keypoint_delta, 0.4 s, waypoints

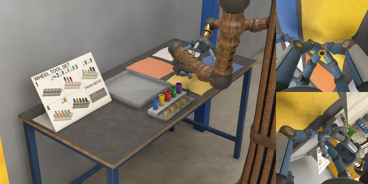R 340 1031 2309, -41 65 -64, -35 -76 -54, 50, tips 0 -35 179, 146 0 158, 0 35 179, -146 0 158. L 301 1072 2251, 35 77 54, 30 45 -84, 15, tips 0 18 178, 17 0 178, -1 -17 177, -17 0 177. Base. Camera 1166, 0 47 88, 100 0 0

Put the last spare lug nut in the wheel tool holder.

R533434525543535563493566558t500500500i500500500m500500500r500500500 L554468456433536433448560413t500493496i487498492m502512493r513501493 B500500500
